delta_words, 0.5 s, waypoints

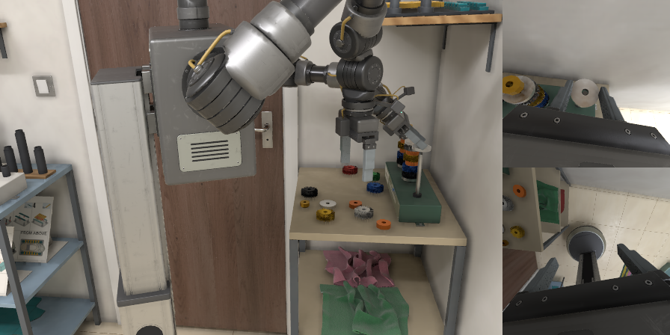R 218 372 975, 0 100 0, 20 0 -98, 110. L 486 435 1319, 72 67 -18, -24 0 -97, 49. Base. Camera 670, -1 35 94, 100 4 0

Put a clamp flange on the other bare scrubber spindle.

R right 0 L down 79 tipaway 0 close 8 B500500500
